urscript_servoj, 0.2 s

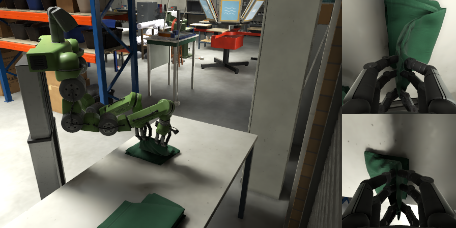R joints 3 -7 71 45 137 143 -99, 522 -169 900, -2 22 -98, -72 -68 -14, 0, tips 18 -11 143, 18 5 142, -18 7 144, -18 -8 144. L joints -42 -4 47 78 49 -143 -42, 441 -82 899, 21 -3 -98, 72 68 13, 0, tips 18 10 144, 18 -7 143, -18 -7 143, -18 9 144. Torso joints 702. Base. Camera 159 -1513 1702, 27 87 -41, 96 -29 1
servoj([0.0553, -0.1307, 1.2452, 0.7920, 2.3903, 2.4968, -1.7308]) # right
rq_move(255) # right
set_thumb([0.018, -0.011, 0.143]) # right
set_index([0.018, 0.005, 0.142]) # right
set_middle([-0.018, 0.007, 0.144]) # right
set_ring([-0.018, -0.008, 0.144]) # right
servoj([-0.7262, -0.0677, 0.8124, 1.3614, 0.8546, -2.4939, -0.7390]) # left
rq_move(254) # left
set_thumb([0.018, 0.010, 0.144]) # left
set_index([0.018, -0.007, 0.143]) # left
set_middle([-0.018, -0.007, 0.143]) # left
set_ring([-0.018, 0.009, 0.144]) # left
set_torso([0.702])
set_base([0.000, 0.000, 0.0000])

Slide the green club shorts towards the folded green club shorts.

servoj([0.1228, -0.2221, 1.1798, 0.9350, 2.5421, 2.3855, -1.7096]) # right
set_thumb([0.018, 0.011, 0.131]) # right
set_index([0.018, -0.025, 0.123]) # right
set_middle([-0.018, -0.025, 0.122]) # right
set_ring([-0.018, 0.026, 0.121]) # right
servoj([-0.8202, -0.0580, 0.7130, 1.3988, 0.6616, -2.3880, -0.7691]) # left
set_thumb([0.018, -0.014, 0.130]) # left
set_index([0.018, 0.026, 0.122]) # left
set_middle([-0.018, 0.025, 0.122]) # left
set_ring([-0.018, -0.025, 0.121]) # left
